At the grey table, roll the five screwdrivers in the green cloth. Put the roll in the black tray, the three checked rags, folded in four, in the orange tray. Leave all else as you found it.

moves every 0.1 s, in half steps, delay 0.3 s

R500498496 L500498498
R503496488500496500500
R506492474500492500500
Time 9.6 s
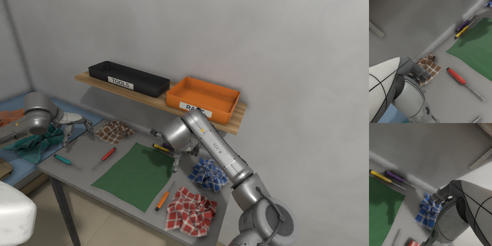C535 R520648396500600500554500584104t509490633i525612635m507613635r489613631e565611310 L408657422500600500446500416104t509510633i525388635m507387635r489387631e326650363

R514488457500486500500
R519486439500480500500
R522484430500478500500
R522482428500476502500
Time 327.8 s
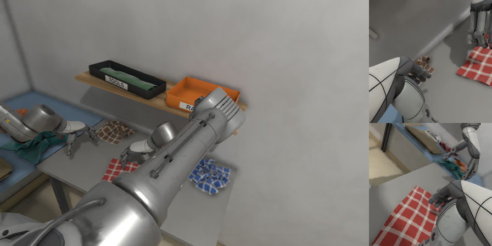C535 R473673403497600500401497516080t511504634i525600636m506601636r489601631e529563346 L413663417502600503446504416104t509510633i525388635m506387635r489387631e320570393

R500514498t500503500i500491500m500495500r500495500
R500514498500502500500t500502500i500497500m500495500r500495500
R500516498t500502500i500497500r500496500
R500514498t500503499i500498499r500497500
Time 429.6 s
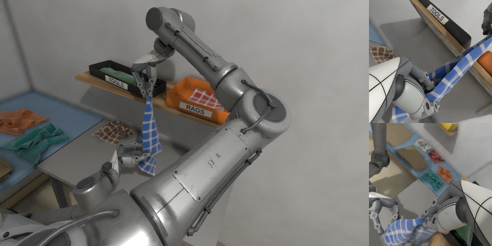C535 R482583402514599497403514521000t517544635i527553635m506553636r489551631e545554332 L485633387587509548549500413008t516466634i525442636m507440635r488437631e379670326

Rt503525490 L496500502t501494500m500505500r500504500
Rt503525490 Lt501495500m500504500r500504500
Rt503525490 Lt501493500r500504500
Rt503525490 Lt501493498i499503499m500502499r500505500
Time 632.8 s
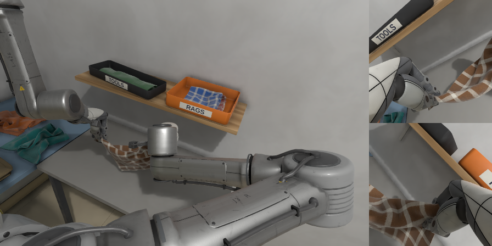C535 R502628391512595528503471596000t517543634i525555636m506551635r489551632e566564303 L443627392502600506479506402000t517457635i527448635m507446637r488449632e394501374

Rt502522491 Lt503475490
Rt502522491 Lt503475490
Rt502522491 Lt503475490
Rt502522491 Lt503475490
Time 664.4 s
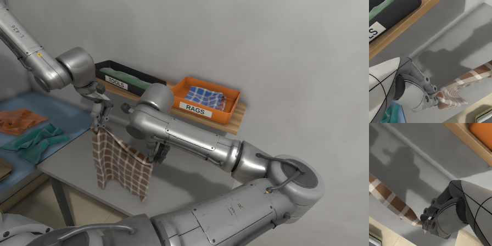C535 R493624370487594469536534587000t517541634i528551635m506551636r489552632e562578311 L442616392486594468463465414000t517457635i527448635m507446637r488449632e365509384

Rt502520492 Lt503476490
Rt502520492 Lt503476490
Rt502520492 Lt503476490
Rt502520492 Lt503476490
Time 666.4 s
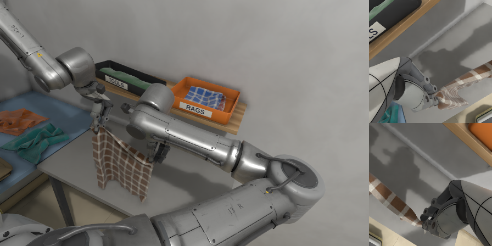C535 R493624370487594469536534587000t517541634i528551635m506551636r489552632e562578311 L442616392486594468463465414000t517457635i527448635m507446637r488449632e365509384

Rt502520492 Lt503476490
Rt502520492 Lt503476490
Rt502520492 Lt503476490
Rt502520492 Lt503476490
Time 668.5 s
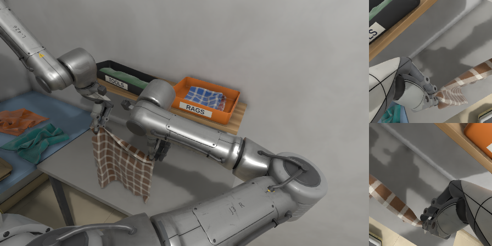C535 R493620370487594469536534587000t517541634i528551635m506551636r489552632e563575311 L442616392483594469465465413000t517457635i527448635m507446637r488449632e367508384

R500482498t502520492 L498500498502500504500t503476490
R500482498t502520492 L498500498502500504500t503476490
R500482498t502520492 L498500498502500504500t503476490
R500484498t502520492 L498500498502500504500t503476490
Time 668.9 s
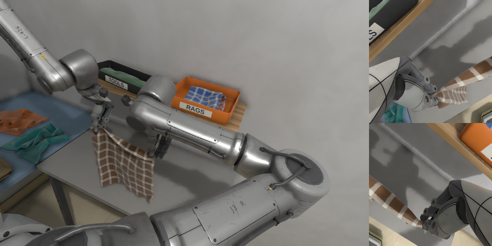C535 R493617370487594469536534587000t517541634i528551635m506551636r489552632e563573311 L442616392480594471466466413000t517457635i527448635m507446637r488449632e369507384

R498488498t502520492 Lt503476490
Rt502520492 Lt503476490
Rt502520492 L498500498t503476490
R498498498t502520492 Lt503476490
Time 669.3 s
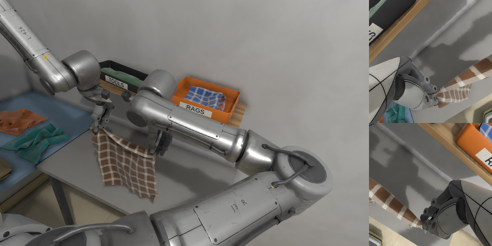C535 R493614370487594469536534587000t517541634i528551635m506551636r489552632e563571311 L442617392478593472466466412000t517457635i527448635m507446637r488449632e371507383

Rt502520492 Lt503476490
Rt502520492 Lt503476490
Rt502520492 Lt503476490
Rt502520492 Lt503476490
Rt502520492 Lt503476490
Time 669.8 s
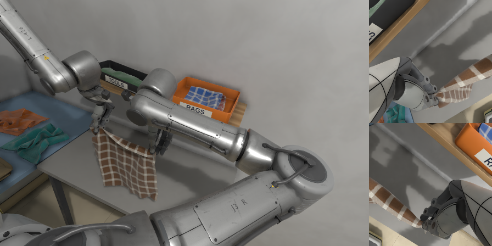C535 R493614370487594469536534587000t517541634i528551635m506551636r489552632e563571311 L442617392478593472466466412000t517457635i527448635m507446637r488449632e371507383

Rt502520492 Lt503476490
Rt502520492 Lt503476490
R498502500t502520492 L498502498t503476490
R498508500t502520492 L498506500502500500500t503476490
R500516500t502520492 L498514500t503476490
R500522500502500498500t502520492 L500518500t503476490
R500526500t502520492 L500522500t503476490e515512509
R498526500t502520492 L500520502502500500500t503476490
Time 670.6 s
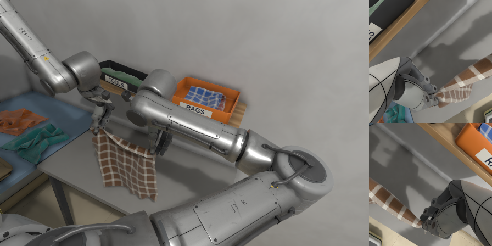C535 R493615370487594469536534587000t517541634i528551635m506551636r489552632e563572311 L442618392478594473466466412000t517457635i527448635m507446637r488449632e372508384

R500524504502500500500t502520492 L500518504504500498500t503476490
R501522506504500498500t502520492 L501518506t503476490
R503518512506500499500t502520492 L503518512504500496500t503476490
R505516516506500499500t502520492 L505516516506500497500t503476490
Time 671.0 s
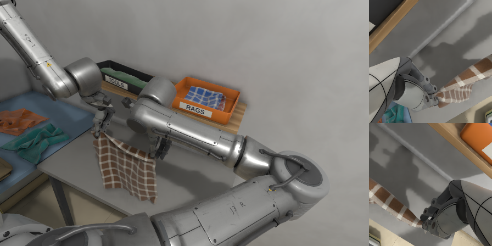C535 R494620371488594469536533587000t517541634i528551635m506551636r489552632e563576311 L442622393477594473466467412000t517457635i527448635m507446637r488449632e374510386

R506514519506500497500t502520492 L506514519506500497500t503476490
R508514519506500497500t502520492 L506514519506500499500t503476490
R506516519508500497500t502520492 L506516521506500497500t503476490
R506516521508500497500t502520492 L508518521506502497500t503476490
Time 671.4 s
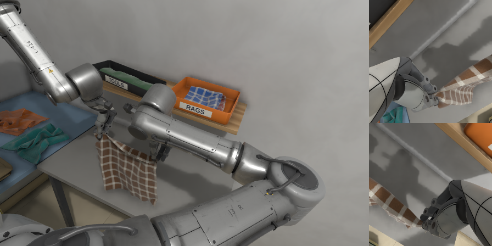C535 R495625374488595473536530588000t517541634i528551635m506551636r489552632e562579311 L443626396479595477466471411000t517457635i527448635m507446637r488449632e375513388

R508518521508500497500t502520492 L508520521508502497500t503476490
R508522523506500497500t502520492 L508520523508500497500t503475490
R508524523508500497500t502520492 L508522523508500497500t503475490
R508522523508500497500t502520492 L508524523508500497500t503475490
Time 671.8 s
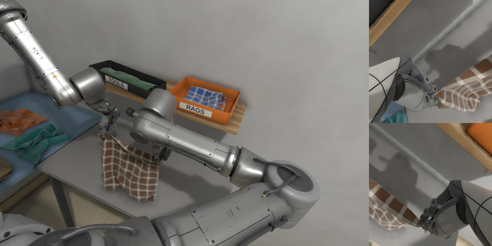C535 R497629379491597478537524590000t517541634i528551635m506551636r489552632e562582311 L446630401481596482464476410000t517457635i527448635m507446637r488449632e377518391

R510522523508500497500t502520492 L508524523508502497500t503475490
R510524523510500497500t502520492 L508524523508502495500t503475490e494548526
R508526523510500497500t502520492 L508526523510500495500t503475490e492554527
R508530523510500495500t502520492e496520502 L508528525510500495500t503475490e500550524
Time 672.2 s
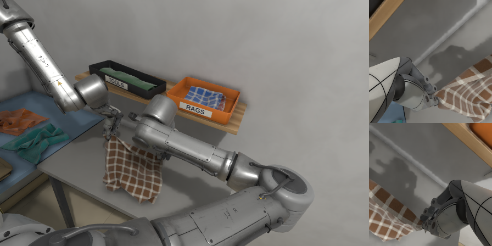C535 R499633384493598482538519591000t517541634i528551635m506551636r489552632e561587311 L448635406482597486464481409000t517457635i527448635m507446637r488449632e378523394

R508530525510500495500t502520492 L510530525510502495500t503475490e508542519
R510528525512500495500t502520492 L510530525510502495500t503475490
R510530525512500497500t502520492 L510530525510500495500t503475490
R510530525510500497500t502520492 L510530525510500495500t503475490
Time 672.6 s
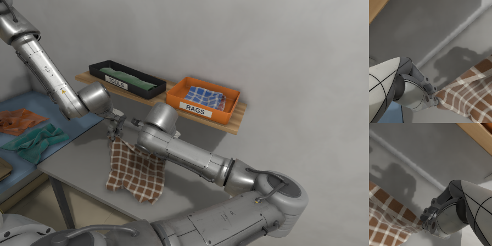C535 R502639390496599489538512592000t517541634i528551635m506551636r489552632e561591311 L450641411485599493463488408000t517457635i527448635m507446637r488449632e378532398

R510530527510500497500t502520492 L510530527510502495500t503475490
R510530527510500495500t502520492 L510530527510502495500t503475490
R510532527510500495500t502520492 L508532527510500495500t503475490
R510530527510500497500t502520492 L510530527510500495500t503475490e513538509
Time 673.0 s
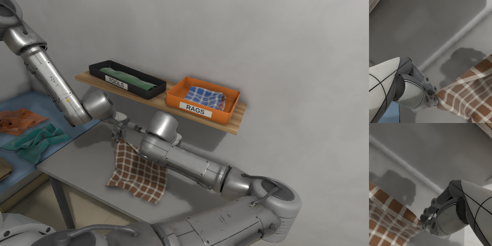C535 R504646396499600497538503592000t517541634i528551635m506551636r489552632e559596311 L453648418489599501461496408000t517457635i527448635m507446637r488449632e379540401

R510528527510500497500t502520492 L510528527508502497500t503475490
R512526525508500497500t502520492 L510526525506502497500t503475490
R510520523508500497500t502520492 L510522525506500497500t503475490
R508518521t502520492 L508518523506500497500t503475490
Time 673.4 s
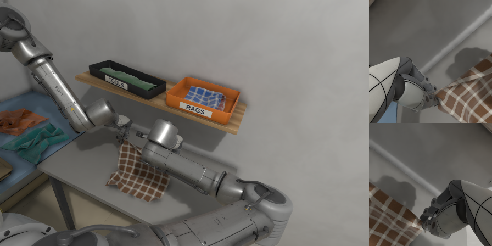C535 R507652402501600503538497592000t517541634i528551635m506551636r489552632e558601311 L455654424491599507461503408000t517457635i527448635m507446637r488449632e381547403

R506518521506500499500t502520492 L508516521506500497500t503475490
R508516521t502520492e491508509 L506516521t503475490
R507514517504500498500t502520492e491504511 L507514517504500498500t503475490
R505508512504500498500t502520492 L505510512504500498500t503475490e502528504
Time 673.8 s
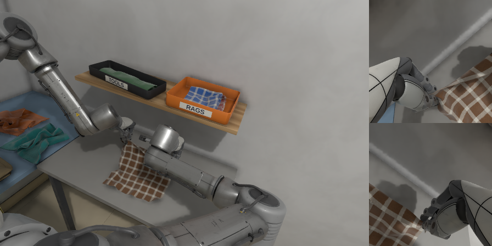C535 R509657407503600507538493592000t517541634i528551635m506551636r489552632e556605312 L458659429493599511460507408000t517457635i527448635m507446637r488449632e382553404

R501504506t502520492 L501506506t503475490
Rt502520492 Lt503475490
Rt502520492 Lt503475490
Rt502520492 Lt503475490
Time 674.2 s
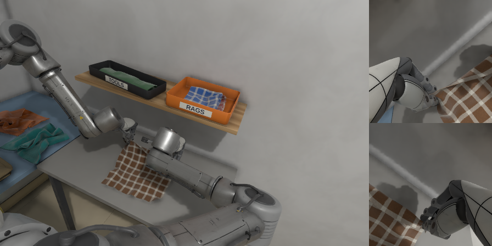C535 R511660411504599510538490592000t517541634i528551635m506551636r489552632e555605313 L459662433494599513461510409000t517457635i527448635m507446637r488449632e383557405

Rt502520492 Lt503475490
Rt502520492 Lt503475490
R497498494t502520492 L497496494t503475490
R495496488t502520492 L493494487502502498500t503475490
R492492479t502520492 L490492477t503475490
R490490473t502520492 L486494471502500498500t503475490
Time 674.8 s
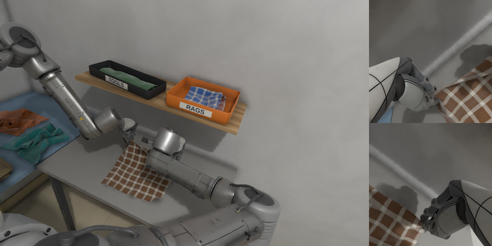C535 R511660411504599510538489592000t517541634i528551635m506551636r489552632e555606313 L459662433494599513461510409000t517457635i527448635m507446637r488449632e382557405

R488492471t502520492 L487492467502500496500t503475490
R488492471t502520492 L487494467502500496500t503475490
R486494471t502520492 L487494465502500496500t503475490e498502500
R487498469t502520492 L485498467502498498500t503475490
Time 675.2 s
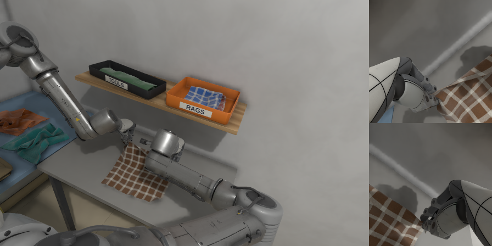C535 R509659407504599510538489592000t517541634i528551635m506551636r489552632e557606310 L457661428495599515460512409000t517457635i527448635m507446637r488449632e380558405

R489504469t502520492 L487500465504498496500t503475490
R489506469502500498500t502520492 L485504465504498496500t503475490
R489508469t502520492 L485504465506498497500t503475490
R489510469t502520492e503506490 L485506467506498497500t503475490
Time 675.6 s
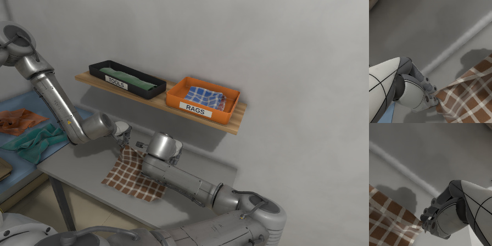C535 R507659401504599510538489592000t517541634i528551635m506551636r489552632e558607308 L455660422498599517461515409000t517457635i527448635m507446637r488449632e378558406

R488510471t502520492 L487510465505496494500t503475490
R490510471502500500500t502520492 L489510467505496494500t503475490
R488514473t502520492 L489514467505498494500t503475490e488550503
R490518473t502520492 L487518469507498493500t503475490e484556505
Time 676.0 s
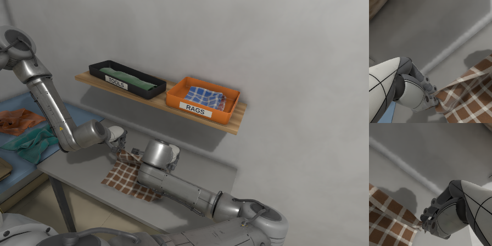C535 R505661395505599511538488592000t517541634i528551635m506551636r489552632e558609305 L452661415500598521463520409000t517457635i527448635m507446637r488449632e377562406

R488518475500500498500t502520492 L486520471507498493500t503475490
R490518473t502520492 L486518471507498493500t503475490
R490520475t502520492 L488520471506496495500t503475490e494550499
R492520477t502520492 L490520473507496493500t503475490e486564497
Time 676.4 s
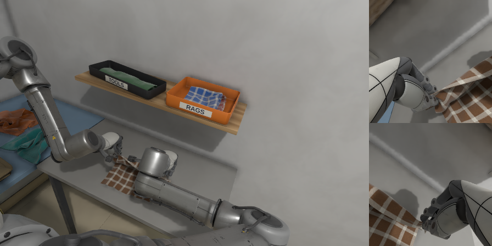C535 R503664390505599512538487592000t517541634i528551635m506551636r489552632e558612302 L450664409505597525466525409000t517457635i527448635m507447637r488449632e375572407

R492520481t502520492 L492522477507496493500t503475490e486560497
R493520483t502520492 L492522479507498493500t503475490
R493522483t502520492 L492522479507498493500t503475490
R493522483t502520492 L492522479505498492500t503475490e493548491
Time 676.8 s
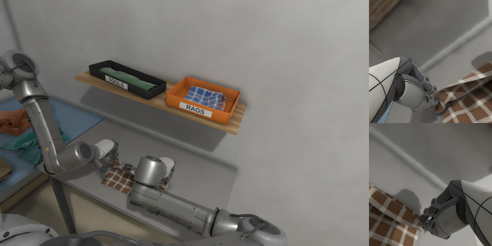C535 R501669385505599512538487592000t517541634i528551635m506551636r489552632e558616299 L448669403509595530470531410000t517457635i527448635m507447637r488449632e373583406

R493520483498500502500t502520492 L494522481505498494500t503475490e487552491
R495520486t502520492 L493520483505498494500t503475490e487550489
R497520490t502520492 L493518485504498496500t503475490e495538492
R497516492t502520492 L495516488504500498500t503475490
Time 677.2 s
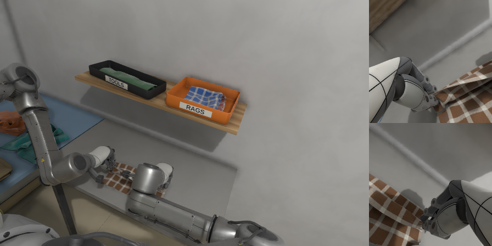C535 R500673382505599512538487592000t517541634i528551635m506551636r489552632e557619297 L447673400513594533472535411000t517457635i527448635m507447637r488449632e372593405

R497516492498500500500t502520492 L495516490504500498500t503475490
R497514492t502520492 L497516490504500498500t503475490
R497512492t502520492 L497514490t503475490
R497510494t502520492e498500502 L497508492502500498500t503475490e493520493
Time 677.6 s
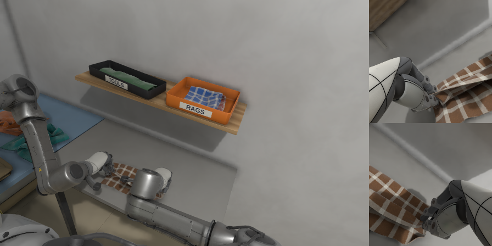C535 R499677380504599511538488592000t517541634i528551635m506551636r489552632e557621296 L446677397515592536474539412000t517457635i527448635m507447636r488449632e372599403

Rt502520492 L496504496t503475490e488516495
Rt502520492 Lt503475490
Rt502520492 Lt503475490
Rt502520492 Lt503475490
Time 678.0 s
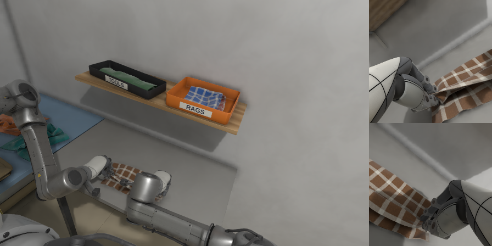C535 R499680379504599510538489592000t517541634i528551635m506551636r489552632e556621295 L446680396515591537474540412000t517457635i527448635m507447636r488449632e371603402

Rt502520492 Lt503475490
Rt502520492 Lt503475490
R500492502t502520492 L500492502t503475490
R501482506t502520492 L501482508498500502500t503475490
R505470514t502520492 L505470514494502503500t503475490
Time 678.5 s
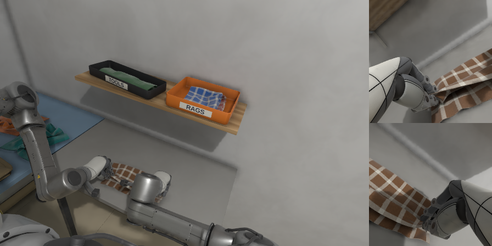C535 R499680379504599510538489592000t517541634i528551635m506551636r489552632e556621295 L446680396516591537474540412000t517457635i527448635m507447636r488449632e371604402

R506462521502500500500t502520492 L506460519492502503500t503475490
R508458527t502520492 L508458527492502505500t503475490e493444513
R512460529502500498500t502520492 L511458533491504507500t503475490
R515462537t502520492 L515460539491504509500t503475490
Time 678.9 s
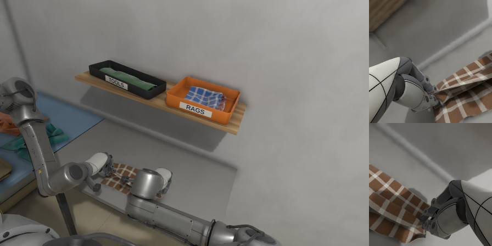C535 R500675382504599511538489592000t517541634i528551635m506551636r489552632e557619297 L447675399514593534473537411000t517457635i527448635m507447636r488449632e369598404

R516466544502500498500t502520492e502474526 L516464544491504509500t503475490
R518466546t502520492e500472528 L518464548493504509500t503475490
R518468546502500498500t502520492e500474524 L518466550493504509500t503475490
R518472546t502520492e498478524 L518468548493504507500t503475490
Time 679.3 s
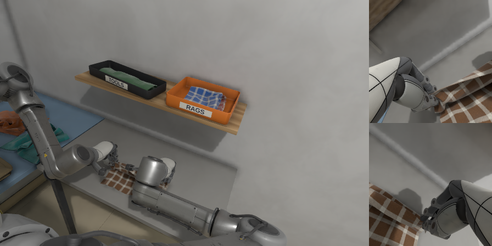C535 R503668390505599512538487592000t517541634i528551635m506551636r489552632e558614301 L449668407509596528468529410000t517457635i527448635m507447637r488449632e368586406

R516480544504500500500t502520492e496484522 L516476546493504507500t503475490
R516488544t502520492 L516486546495504506500t503475490
R516494542t502520492 L516496546496502504500t503475490e510484501
R514500541502500498500t502520492 L516500546496502504500t503475490e514488501
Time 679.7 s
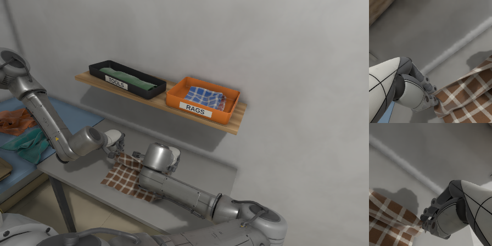C535 R507662399505599513538486592000t517541634i528551635m506551636r489552632e558609306 L453662416504597523464522409000t517457635i527448635m507446637r488449632e368576407

R514502541t502520492 L516502544498504504500t503475490e516490501
R515504539t502520492 L516504542498504502500t503475490
R515508539t502520492 L514508541498502502500t503475490
R515514537502500500500t502520492 L515514539498500502500t503475490
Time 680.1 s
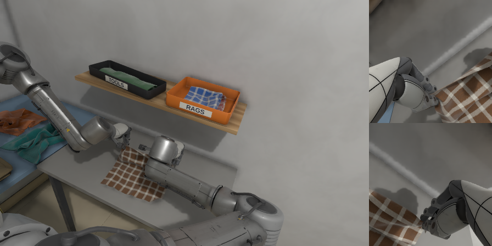C535 R511663408506599514538485591000t517541634i528551635m506551636r489552632e556608310 L457662426501598520462518410000t517457635i527448635m507446637r488449632e370573407

R513520537t502520492 L515518537t503475490
R512518529t502520492 L512518529498500500500t503475490
R506512521t502521492 L508512521t503475490e516508499
R505506510t502521492 L503506510t503475490
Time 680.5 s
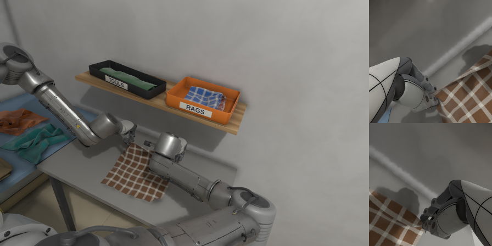C535 R514666417506599514538485591000t517541634i528551635m506551636r489552632e553609314 L460665435499598518461516410000t517457635i527448635m507446637r488449632e373575407

Rt502521492 Lt503475490
Rt502521492 Lt503475490
Rt502521492 Lt503475490
Rt502521492 Lt503475490
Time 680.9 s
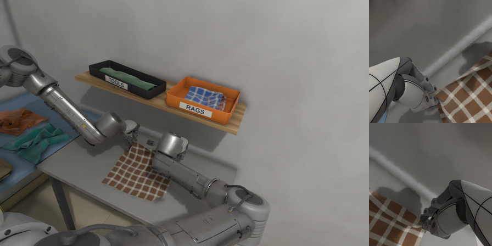C535 R515668420506599514538485591000t517541634i528551635m506551636r489552632e552610315 L462667438499599517461515409000t517457635i527448635m507446637r488449632e375575407

Rt502521492 Lt503475490
Rt502521492 Lt503475490
R497496494t502521492 L497496494t503475490
R493492487t502521492 L493494485t503475490
R490488477t502521492 L490490477t503475490
R487486469t502521492e509494491 L487488469t503475490
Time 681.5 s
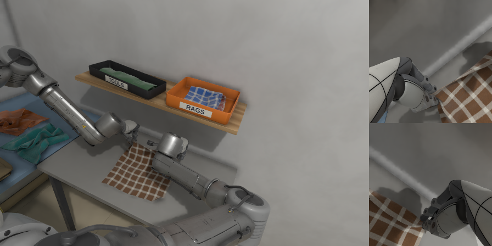C535 R515668420506599514538484591000t517541634i528551635m506551636r489552632e552610315 L461667437499599517461516409000t517457635i527448635m507446637r488449632e374575407

R485486465t502521492e511494489 L485486465t503475490
R485486463t502521492e509496489 L485486461502500500500t503475490
R484488458t502521492e509500487 L484488458502498498500t503475490
R484488458t502521492e509500485 L482488456504498498500t503475490
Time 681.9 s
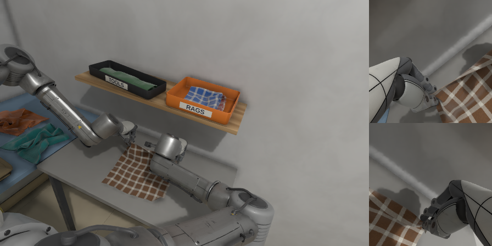C535 R513665414506599515538484591000t517541634i528551635m506551636r489552632e554609312 L459665432500598517461516409000t517457635i527448635m507446637r488449632e372574407

R482492456t502521492e507502485 L482492456504498498500t503475490
R484494456t502521492e507502485 L484496456504498496500t503475490
R484500456t502521492 L482502456504498496500t503475490
R484502458t502521492 L482506456506498497500t503475490
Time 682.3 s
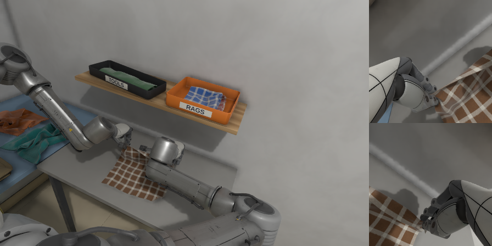C535 R509663406506599515538484591000t517541634i528551635m506551636r489552632e556609308 L456663424501598520462519410000t517457635i527448635m507446637r488449632e370574407

R483506462t502521492 L483506460506498495500t503475490e502522498
R485510465t502521492 L485510463505498494500t503475490e504520498
R489512469t502521492 L489512467504498496500t503475490
R490514471t502521492 L488516473504496496500t503475490
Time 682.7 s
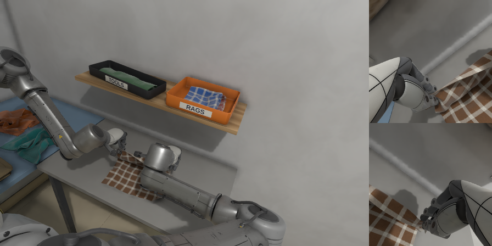C535 R506664398506599515538484591000t517541634i528551635m506551636r489552632e557611304 L453664415504597524464524410000t517457635i527448635m507446637r488449632e368578407

R490514475t502521492 L490516475505496494500t503475490
R488516475t502521492 L488516475506498495500t503475490
R490518475t502521492 L488516473506498495500t503475490
R490520475t502521492 L490520473506496495500t503475490
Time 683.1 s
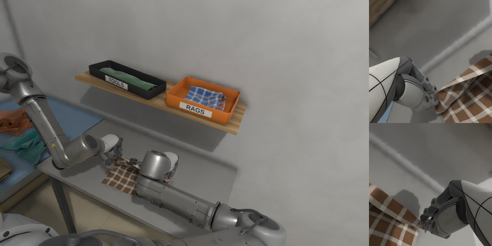C535 R504667392506599515538484591000t517541634i528551635m506551636r489552632e558614301 L450667410507596527467528410000t517457635i527448635m507446637r488449632e368583406

R492522477498500500500t502521492e499510494 L490524473505496492500t503475490e506536495
R490526477t502521492e499510494 L490528475507496491500t503475490e507538493
R492526479498500500500t502521492 L492528477507496491500t503475490
R492524481498500502500t502521492m500493496 L492526479507496493500t503475490
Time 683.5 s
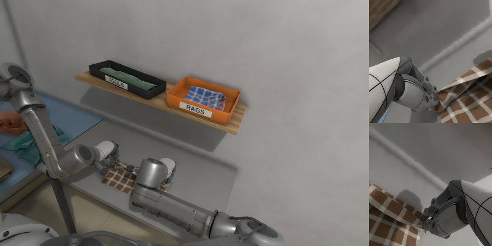C535 R502671387506599514538485591000t517541634i528551635m506551636r489552632e557617299 L449671405510594531470533410000t517457635i527448635m507447637r488449632e369591405

R493524483t502521492 L492524481t503475490
R493522485498500502500t502521492 L493522483504500496500t503475490
R495518488t502521492 L495520486t503475490
R495512492498500500500t502521492 L497514490504500498500t503475490
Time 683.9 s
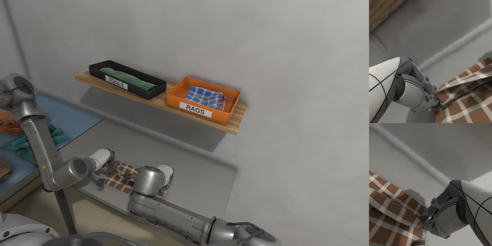C535 R501677384505599513538486592000t517541634i528551635m507551636r489552632e557620297 L447677401514592535474538411000t517457635i527448635m507447636r488449632e370599403

R496506496t502521492 Lt503475490
R498502498t502521492 Lt503475490
Rt502521492 Lt503475490
Rt502521492 L498500498t503475490
